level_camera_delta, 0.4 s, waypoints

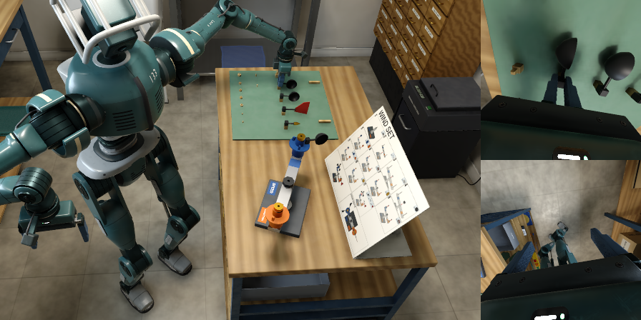R -406 917 561, 0 100 -1, -98 -1 -19, 110. L 217 1139 1508, -4 100 0, 5 0 -100, 13. Base. Camera 1182, 3 74 67, 100 -4 0

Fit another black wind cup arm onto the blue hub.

R500500500 L499455486500514499487 B500500500
